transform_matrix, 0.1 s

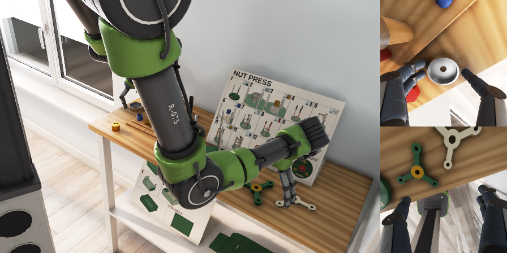R 531 -147 99, 0 0 -100, 13 -99 0, 126, tips 0 -75 146, 12 74 147, -12 74 147. L 427 583 19, 0 0 -100, -94 34 0, 70, tips 0 44 146, 12 -43 147, -12 -43 147. Base. Camera -88 -629 770, 47 70 -55, 85 -52 7
right matrix: 0.992 0.127 -0.001 0.531 0.127 -0.992 0.002 -0.147 -0.001 -0.002 -1.000 0.099; gripper: 0.126; thumb: 0.000 -0.075 0.146; index: 0.012 0.074 0.147; middle: -0.012 0.074 0.147
left matrix: -0.339 -0.941 0.001 0.427 -0.941 0.339 0.000 0.583 0.000 -0.001 -1.000 0.019; gripper: 0.070; thumb: 0.000 0.044 0.146; index: 0.012 -0.043 0.147; middle: -0.012 -0.043 0.147
base: 0.000 0.000 0.000

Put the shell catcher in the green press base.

right matrix: 0.992 0.127 0.000 0.531 0.127 -0.992 0.002 -0.147 0.000 -0.002 -1.000 0.099
left matrix: -0.339 -0.941 0.002 0.427 -0.941 0.339 0.000 0.583 -0.001 -0.001 -1.000 0.018; gripper: 0.065; thumb: 0.000 0.040 0.146; index: 0.012 -0.039 0.147; middle: -0.012 -0.039 0.147
